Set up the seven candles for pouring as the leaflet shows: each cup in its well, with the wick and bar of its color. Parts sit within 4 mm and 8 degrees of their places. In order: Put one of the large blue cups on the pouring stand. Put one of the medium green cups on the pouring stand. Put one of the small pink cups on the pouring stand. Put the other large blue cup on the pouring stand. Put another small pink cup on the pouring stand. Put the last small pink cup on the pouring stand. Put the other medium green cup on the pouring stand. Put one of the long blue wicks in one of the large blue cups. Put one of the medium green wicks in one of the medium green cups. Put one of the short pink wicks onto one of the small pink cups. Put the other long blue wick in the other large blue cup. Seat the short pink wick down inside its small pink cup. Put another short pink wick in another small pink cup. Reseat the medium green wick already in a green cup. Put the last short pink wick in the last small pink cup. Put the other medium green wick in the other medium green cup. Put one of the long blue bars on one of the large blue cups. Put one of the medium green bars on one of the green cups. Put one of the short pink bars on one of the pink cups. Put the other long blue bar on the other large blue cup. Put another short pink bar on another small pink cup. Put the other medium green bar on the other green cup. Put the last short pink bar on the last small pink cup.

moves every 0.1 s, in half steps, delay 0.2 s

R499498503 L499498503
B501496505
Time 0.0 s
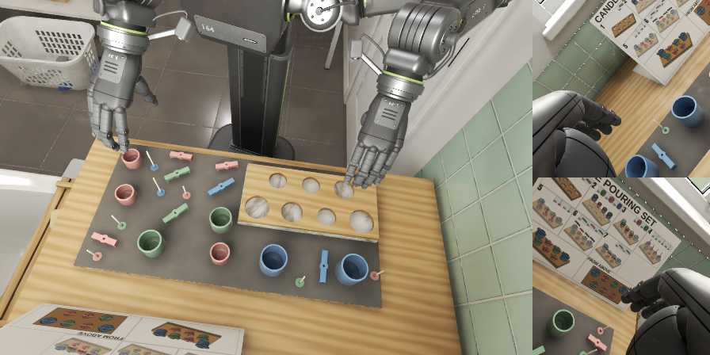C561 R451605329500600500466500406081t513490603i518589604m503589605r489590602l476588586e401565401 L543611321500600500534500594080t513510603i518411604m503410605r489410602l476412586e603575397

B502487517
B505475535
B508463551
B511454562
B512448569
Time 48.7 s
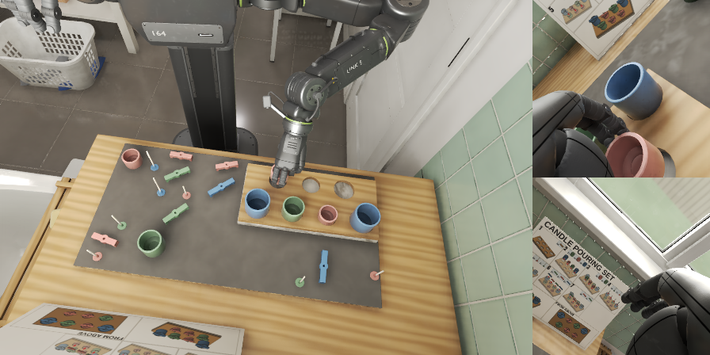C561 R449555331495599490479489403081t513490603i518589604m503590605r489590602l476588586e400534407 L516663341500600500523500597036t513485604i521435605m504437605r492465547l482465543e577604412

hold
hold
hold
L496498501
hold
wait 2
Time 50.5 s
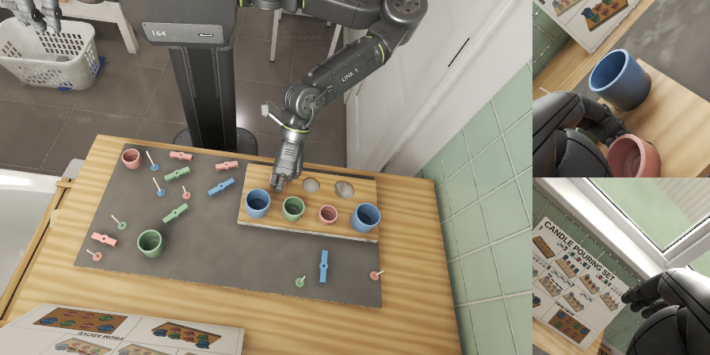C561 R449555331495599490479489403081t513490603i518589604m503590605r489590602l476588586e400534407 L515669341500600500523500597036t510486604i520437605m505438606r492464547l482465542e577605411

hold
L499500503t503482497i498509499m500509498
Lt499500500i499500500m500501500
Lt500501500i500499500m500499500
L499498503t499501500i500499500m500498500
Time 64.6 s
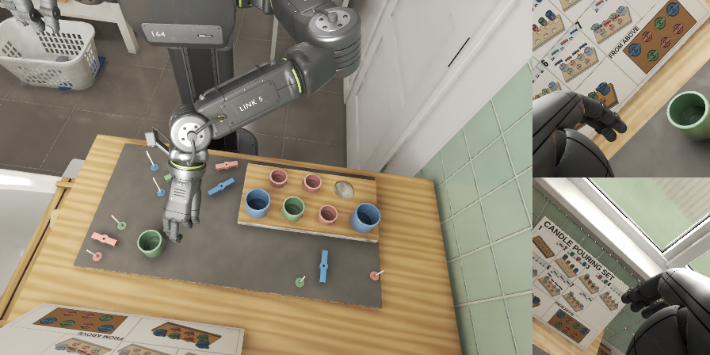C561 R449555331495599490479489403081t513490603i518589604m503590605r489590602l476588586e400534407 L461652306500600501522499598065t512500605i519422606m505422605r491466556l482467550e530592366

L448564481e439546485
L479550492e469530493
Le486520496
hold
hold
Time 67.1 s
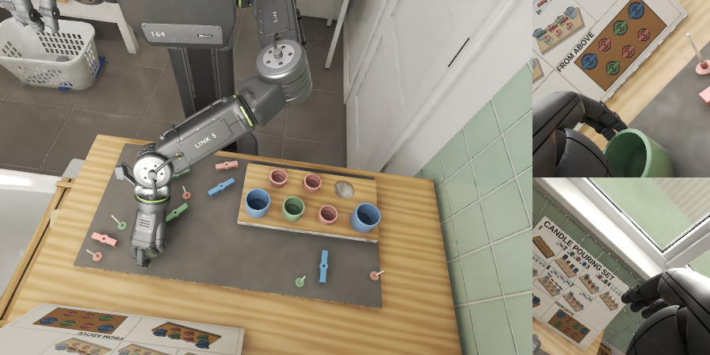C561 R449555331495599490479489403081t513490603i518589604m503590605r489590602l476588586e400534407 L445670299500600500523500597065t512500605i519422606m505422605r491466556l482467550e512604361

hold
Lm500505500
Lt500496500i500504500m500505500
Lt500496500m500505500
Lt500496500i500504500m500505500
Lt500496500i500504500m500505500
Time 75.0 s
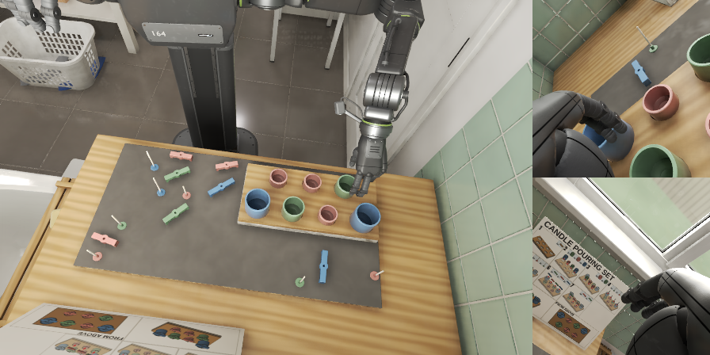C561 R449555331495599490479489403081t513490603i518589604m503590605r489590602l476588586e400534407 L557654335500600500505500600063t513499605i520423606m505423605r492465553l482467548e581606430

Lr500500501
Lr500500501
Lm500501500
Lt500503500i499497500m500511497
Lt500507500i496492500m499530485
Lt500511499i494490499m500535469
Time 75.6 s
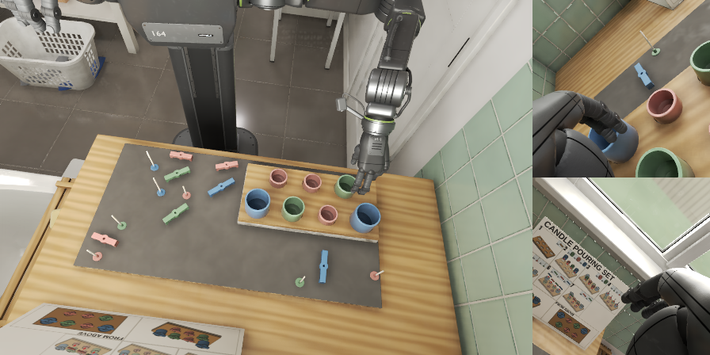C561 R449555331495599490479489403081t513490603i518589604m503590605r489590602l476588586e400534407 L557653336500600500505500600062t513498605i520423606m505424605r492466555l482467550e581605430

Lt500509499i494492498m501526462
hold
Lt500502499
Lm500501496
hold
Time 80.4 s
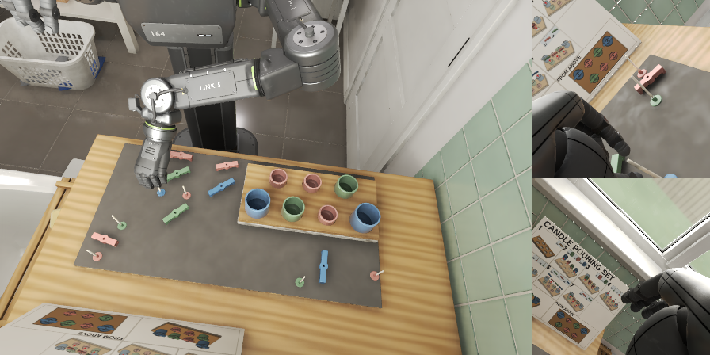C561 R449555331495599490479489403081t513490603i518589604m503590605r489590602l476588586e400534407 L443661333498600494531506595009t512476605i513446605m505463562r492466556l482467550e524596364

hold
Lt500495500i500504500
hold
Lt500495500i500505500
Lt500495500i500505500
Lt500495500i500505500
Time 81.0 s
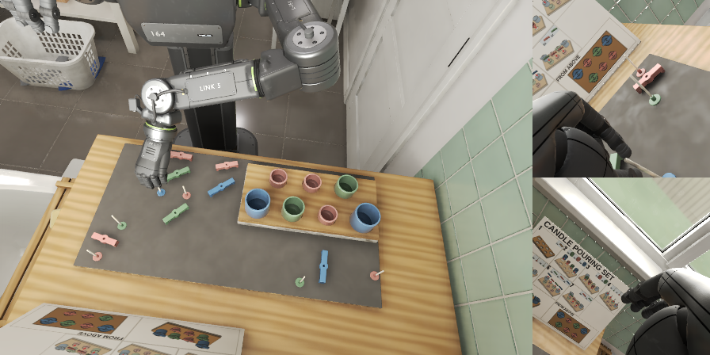C561 R449555331495599490479489403081t513490603i518589604m503590605r489590602l476588586e400534407 L443661333498600494531506595003t512472605i513449605m505463562r492466556l482467550e524596364

Lt500495500i500505500
Lt500495500i501505500
Lt500498499i500503499r500500499
Lt500497499i500503499m500500499l500500499
Lt500497499i500503499
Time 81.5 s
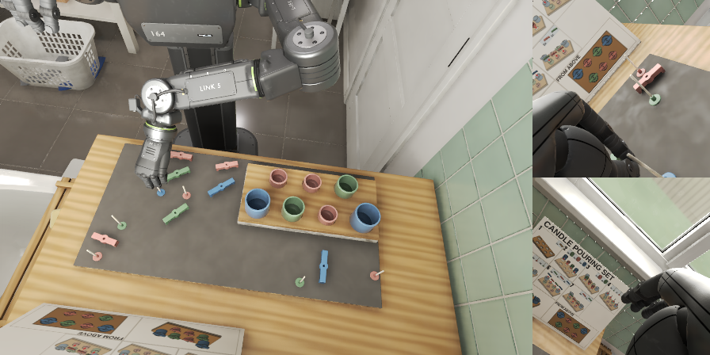C561 R449555331495599490479489403081t513490603i518589604m503590605r489590602l476588586e400534407 L443661333498600494531507595000t512465605i514455606m505463562r492466556l482467550e524596364

Li500501500m500500499r500500499
hold
Li500502499
Lt501496499
hold
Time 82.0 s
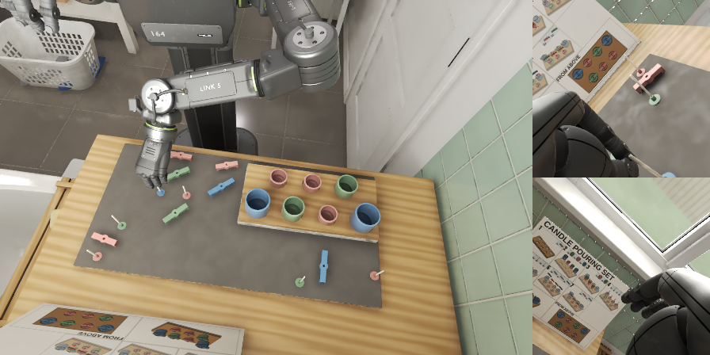C561 R449555331495599490479489403081t513490603i518589604m503590605r489590602l476588586e400534407 L443661333498600494531507595000t512464604i514457605m505463561r492466554l482467549e524596364

Lt501500500i500499500
Lt501506500i499494500m500500501r500500501l500500501
Lt501511500i499490500
hold
hold
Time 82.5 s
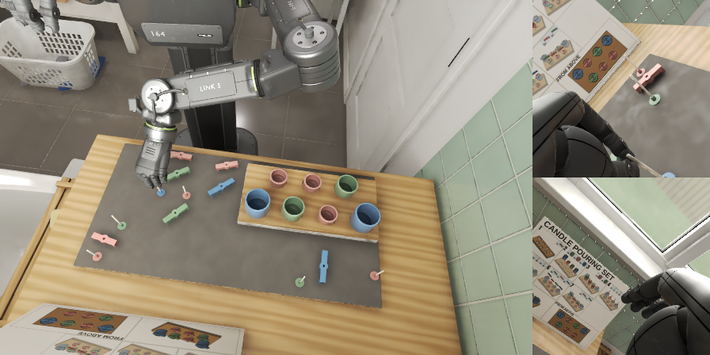C561 R449555331495599490479489403081t513490603i518589604m503590605r489590602l476588586e400534407 L443661333498600494531507595000t513467605i514453605m505463562r492466555l482467549e524596364

hold
hold
L501498502
L501488502
L501476502
L499466503e501476504
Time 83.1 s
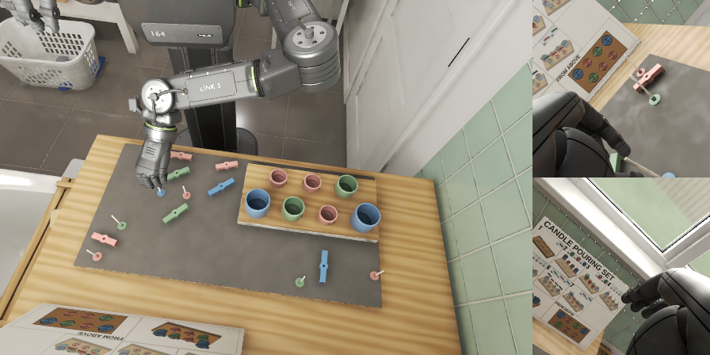C561 R449555331495599490479489403081t513490603i518589604m503590605r489590602l476588586e400534407 L443661333498600494531506595008t513476605i513446606m505463562r492466555l482467550e524596364

L499464503e499472504
L499472503e501480504
hold
hold
hold
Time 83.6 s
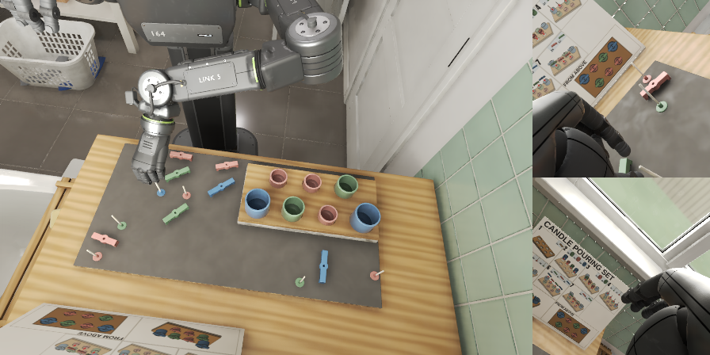C561 R449555331495599490479489403081t513490603i518589604m503590605r489590602l476588586e400534407 L443656333498600494531507595008t513476605i513446606m505463562r492466555l482467550e524593365

hold
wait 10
L500490500500508500500
L500482500500516500500
L500490500500516500500
L501506502501512502500
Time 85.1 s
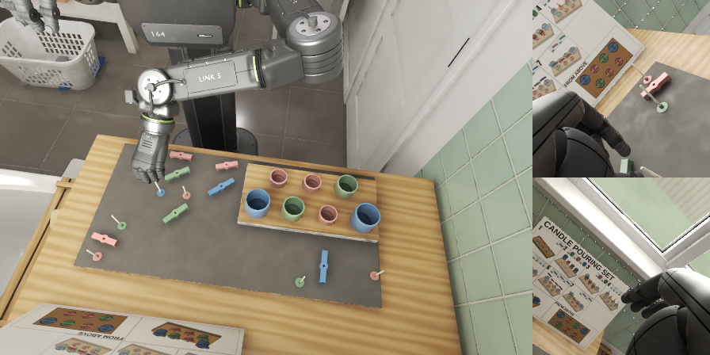C561 R449555331495599490479489403081t513490603i518589604m503590605r489590602l476588586e400534407 L443655333498600494532506595008t513476605i513446606m505463562r492466555l482467550e524592365

hold
L501510502
hold
hold
hold
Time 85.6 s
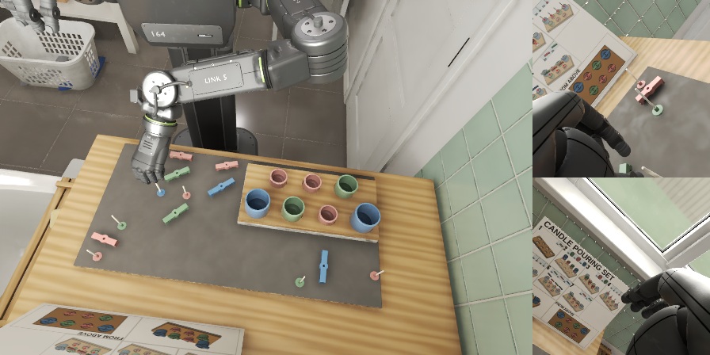C561 R449555331495599490479489403081t513490603i518589604m503590605r489590602l476588586e400534407 L443655333497600494539506592008t513476605i513446606m505463562r492466555l482467550e526593365

L499512503497500499500
L497526503
L497534503
L497532503
L499522503
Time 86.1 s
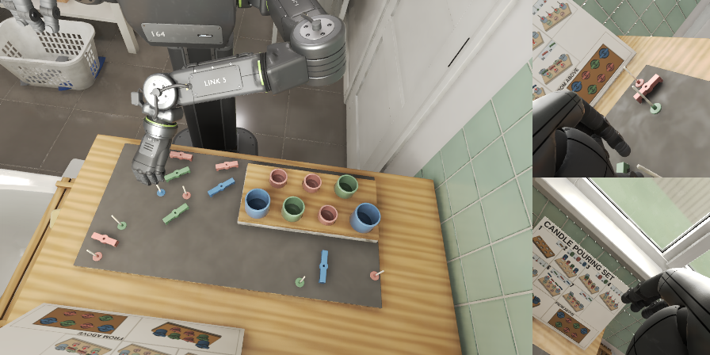C561 R449555331495599490479489403081t513490603i518589604m503590605r489590602l476588586e400534407 L443658333497600494539507592008t513476605i513446606m505463562r492466555l482467550e526594365

hold
hold
hold
hold
Lt500494500i501506500
hold
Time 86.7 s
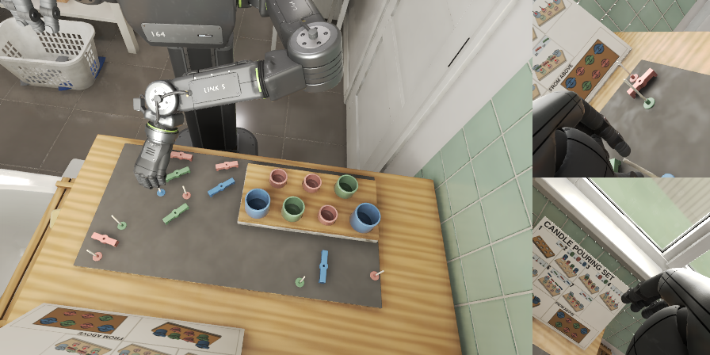C561 R449555331495599490479489403081t513490603i518589604m503590605r489590602l476588586e400534407 L442661333498600493539507592008t513476605i513446606m505463562r492466555l482467550e525597364

Lt500494500i501506500
Lt499495500i500506500
Lt499495500i500506500
Lt500495500i501506499
Lt501498499i501504499
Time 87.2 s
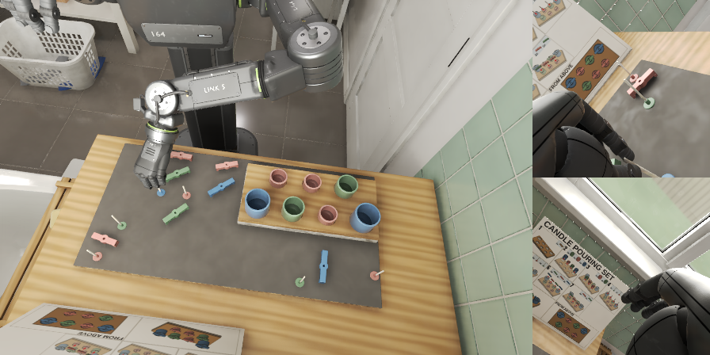C561 R449555331495599490479489403081t513490603i518589604m503590605r489590602l476588586e400534407 L442661333498600493539507592000t512468605i514453606m505463562r492466555l482467550e525597364

Lm500500499l501500499
Lr500500499
Lt500498499
Lm500500499
hold
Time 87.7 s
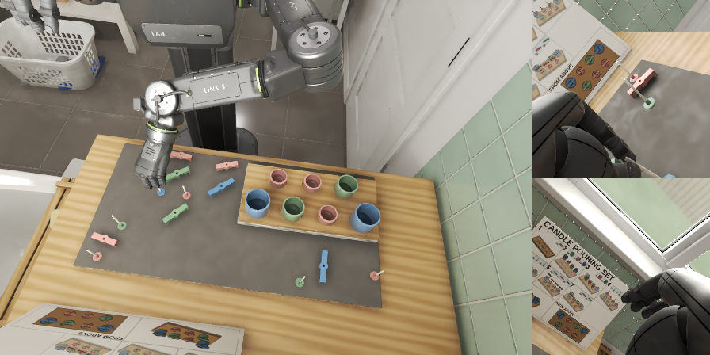C561 R449555331495599490479489403081t513490603i518589604m503590605r489590602l476588586e400534407 L442661333498600493539507592000t513468604i514456606m505463561r492466555l482467549e525597364

L501496502
L503476501e501476504
L507450502e507460508
L527424498e529448518
L550408493
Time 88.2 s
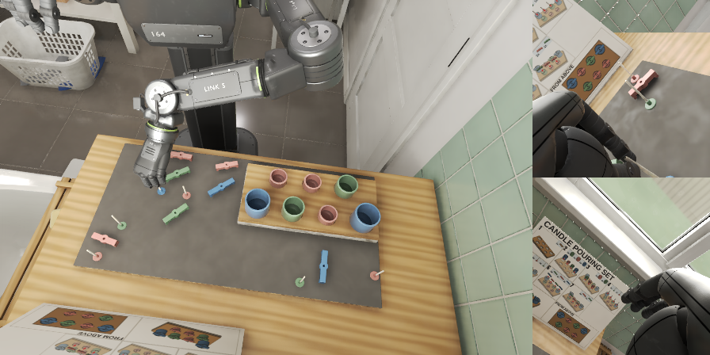C561 R449555331495599490479489403081t513490603i518589604m503590605r489590602l476588586e400534407 L443660333498600493539507592000t512468604i514456606m505463561r492466554l483467549e525596364

L578410488500498500500
L602422483502496499500
L616440483502494499500i500503499r500500499
L626456480502494499500e599488563
L629468479500494500500e597494568
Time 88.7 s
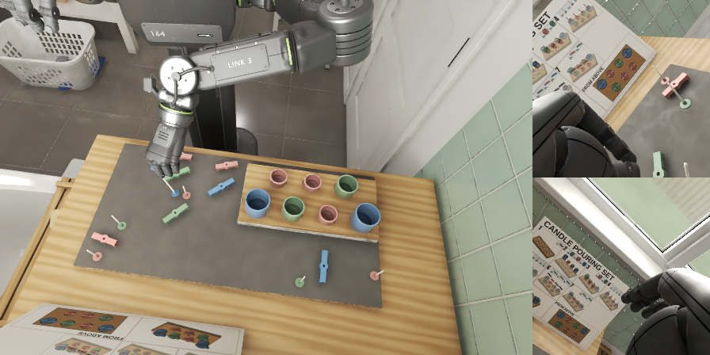C561 R449555331495599490479489403081t513490603i518589604m503590605r489590602l476588586e400534407 L455644331498600493538507592000t513467604i514457606m505463561r492466554l483467549e536587370

L631474478500494500500
L631478478500494500500
L631482478500494500500
L631490478499494498500
L626502480499494498500
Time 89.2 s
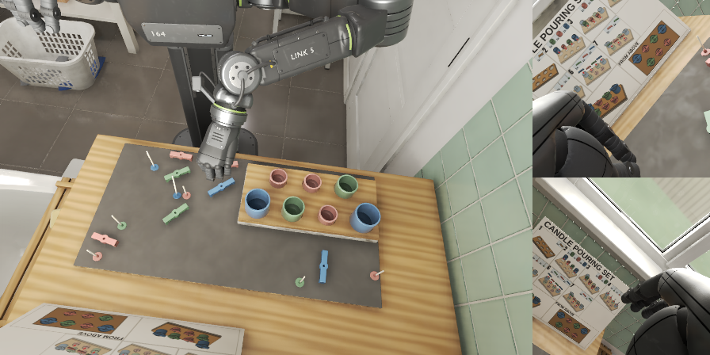C561 R449555331495599490479489403081t513490603i518589604m503590605r489590602l476588586e400534407 L481638326497600493534507594000t512467604i514457605m505463561r492466554l483467549e556586384

L596520485
L564536491e525522528
L530532497502498499500e509512510
hold
hold
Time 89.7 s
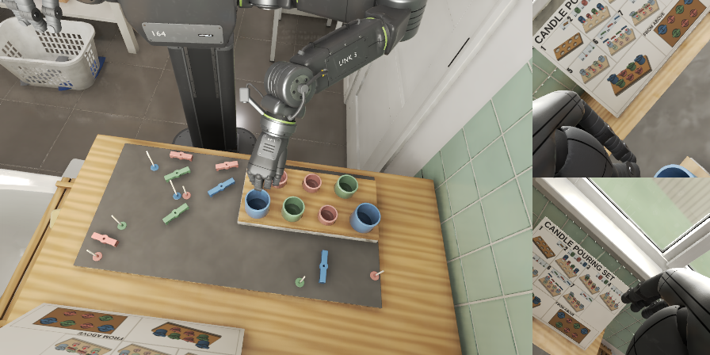C561 R449555331495599490479489403081t513490603i518589604m503590605r489590602l476588586e400534407 L502640322498600493532507595000t512467604i514457605m505463561r492466554l483467549e567591395

hold
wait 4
L496498501
hold
hold
L497498503
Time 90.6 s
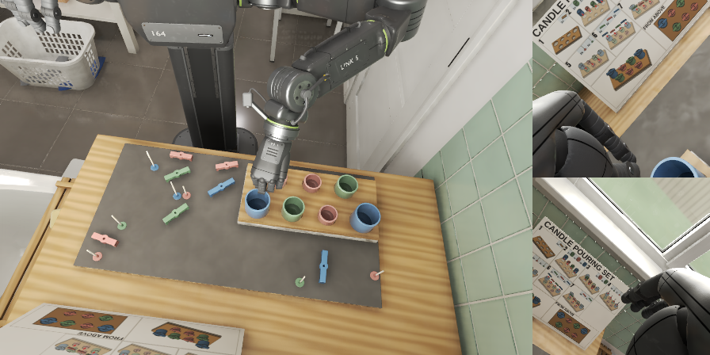C561 R449555331495599490479489403081t513490603i518589604m503590605r489590602l476588586e400534407 L502642322498600494531506595000t512467604i514457605m505463561r492466554l483467549e568592396

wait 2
L473500506t500499500i500501500
L447504510500502500500t500503500i499496500m500500501r500500501
L411506517500504500500t500507500i499490500l500500501
L388510522500506500500t500508500i499489500m500500502r500500502e445486438
L372512525500508500500e432484429
L366512527498508501500e422488426
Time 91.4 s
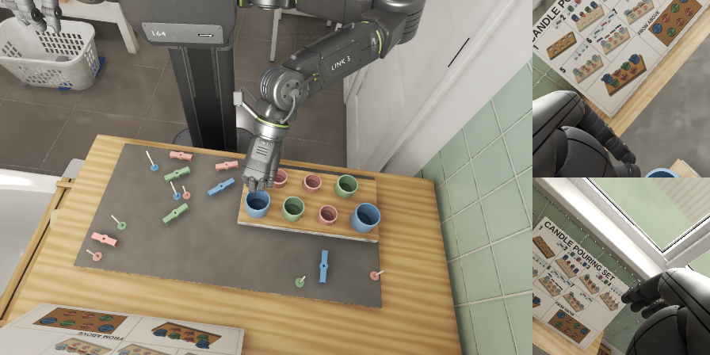C561 R449555331495599490479489403081t513490603i518589604m503590605r489590602l476588586e400534407 L496642323498600494532506595000t512470604i514454606m505463561r492466554l482467549e565591392

L362514528498508501500e412488425
L362516528498508501500e406496427
L366524527500508500500e398502429
L376534524500506500500
L405546519
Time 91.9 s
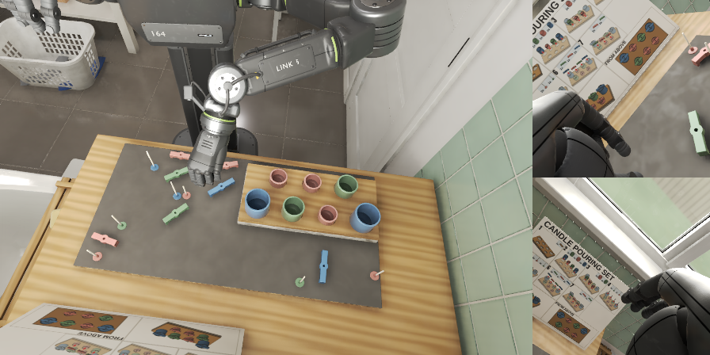C561 R449555331495599490479489403081t513490603i518589604m503590605r489590602l476588586e400534407 L471645328498600494536507593008t512476604i513446606m505463563r492466556l482467550e550588378

L440554515
L471542509499502503500
hold
hold
L499502503
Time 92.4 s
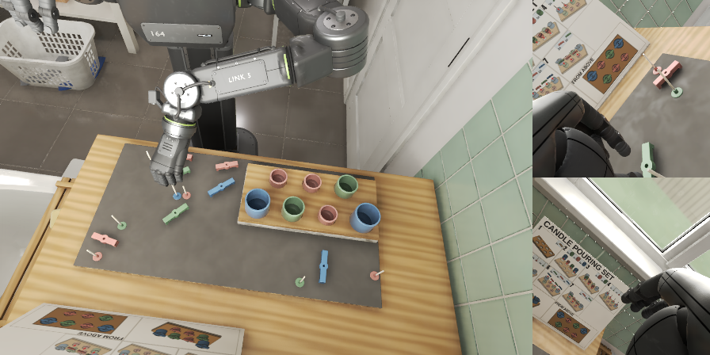C561 R449555331495599490479489403081t513490603i518589604m503590605r489590602l476588586e400534407 L453654331498600494539506592009t512476604i513446606m505463563r492466556l482467550e536593369

hold
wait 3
L501500502
hold
hold
L501512502499500498500
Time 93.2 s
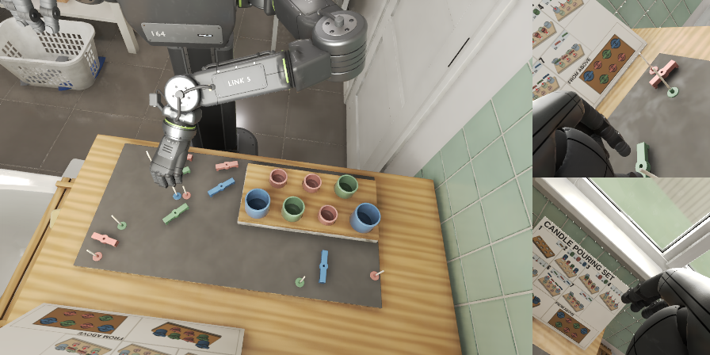C561 R449555331495599490479489403081t513490603i518589604m503590605r489590602l476588586e400534407 L453655331497600494539507592009t512476604i513446606m505463563r492466556l482467550e536594368

L501526502
L501534502
L501532502
L501522502
hold
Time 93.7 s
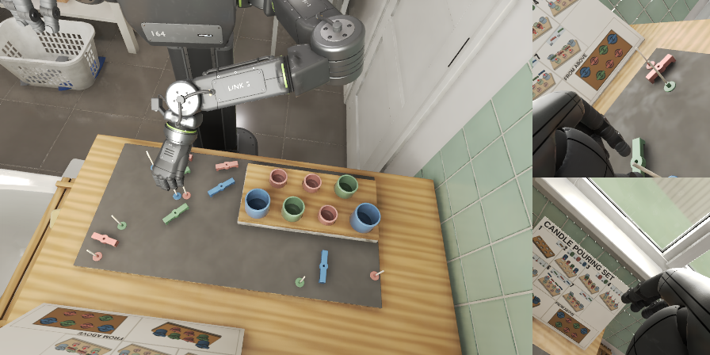C561 R449555331495599490479489403081t513490603i518589604m503590605r489590602l476588586e400534407 L453659331498600494539506592009t512476604i513446606m505463563r492466556l482467550e535596368

hold
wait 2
L497498503t500495500i500506500
hold
Li500506500
Lt500496500i501507500
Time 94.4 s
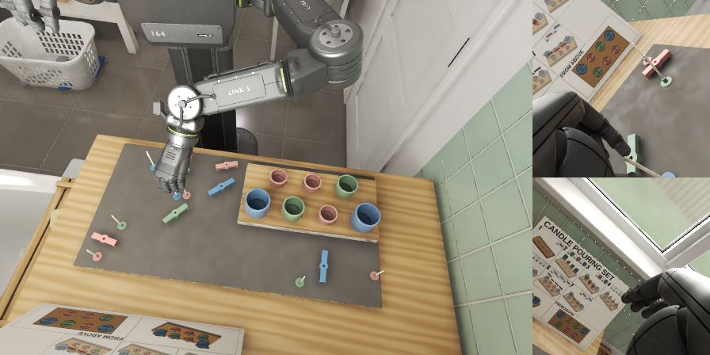C561 R449555331495599490479489403081t513490603i518589604m503590605r489590602l476588586e400534407 L453661331498600494539507592007t512475604i513447606m505463563r492466556l482467550e535598368

Lt500496500i501506499
Lt500496500i501506499
Lt500496500
Lt500499499i500502499m500500499r500500499
Lt500499499l500500499
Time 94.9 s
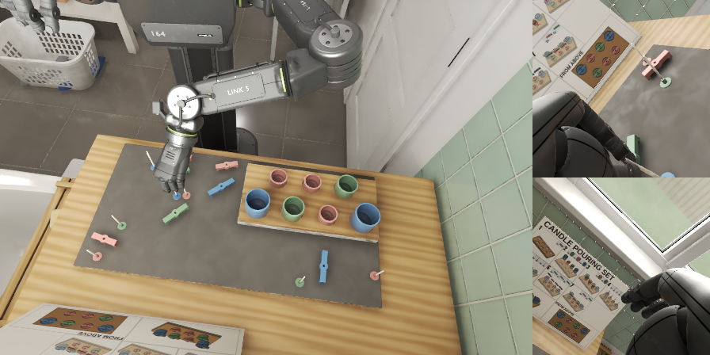C561 R449555331495599490479489403081t513490603i518589604m503590605r489590602l476588586e400534407 L453661331498600494539507592000t513469605i514458605m505463563r492466556l482467550e535598368

Li500501500
Lt500504500i499494501
Lt500507501i498489501r500500501l500500501
Lt500508501i498488500
Li499491500
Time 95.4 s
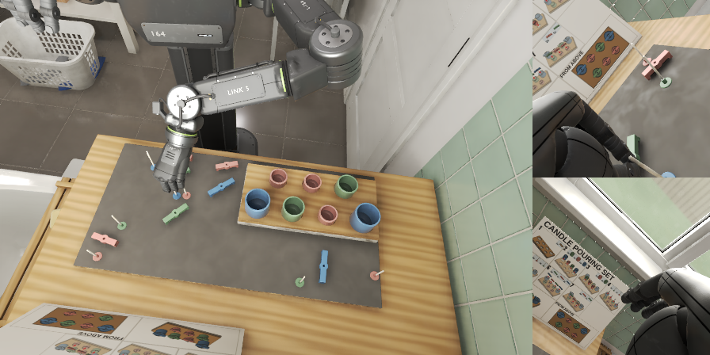C561 R449555331495599490479489403081t513490603i518589604m503590605r489590602l476588586e400534407 L453661331498600494539507592000t512468604i514457605m505463562r492467555l482467549e535598368

hold
hold
hold
L499492503e498490501
L499480503e496482501
L499470503
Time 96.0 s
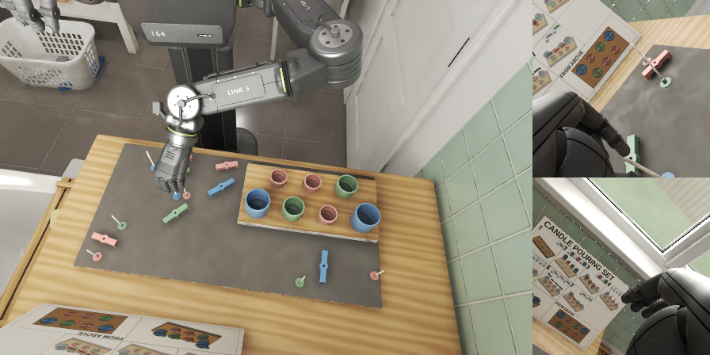C561 R449555331495599490479489403081t513490603i518589604m503590605r489590602l476588586e400534407 L453661331498600494539507592009t512476605i513446605m505463562r492466556l482467550e535598368

L499464503
L499468503
hold
hold
hold
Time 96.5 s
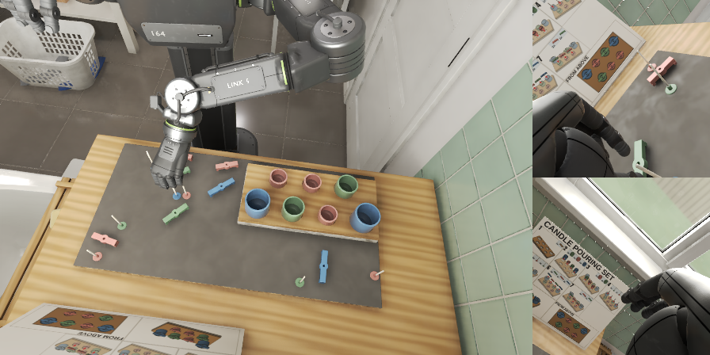C561 R449555331495599490479489403081t513490603i518589604m503590605r489590602l476588586e400534407 L453656331498600494539507592009t512476605i513445605m505463562r492466556l482467550e535594368

hold
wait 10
L500488500
L500480500
L500488500
L501504502
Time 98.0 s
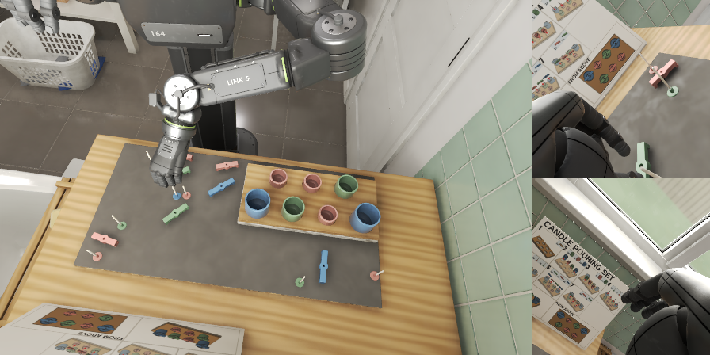C561 R449555331495599490479489403081t513490603i518589604m503590605r489590602l476588586e400534407 L453655331498600494539507592009t512476605i513445605m505463562r492466556l482467550e535593368

L501512502
L501510502
hold
hold
hold
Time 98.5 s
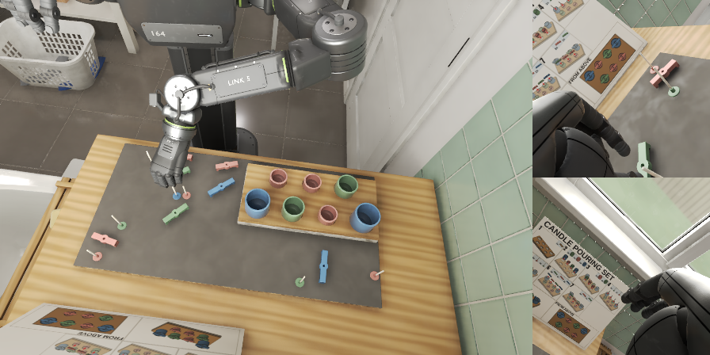C561 R449555331495599490479489403081t513490603i518589604m503590605r489590602l476588586e400534407 L453655331498600494539507592009t512476605i513445605m505463562r492466556l482467550e536593368

L497514503
L495526504501500502500
L495534504
L497532503
L499522503500500500500
hold
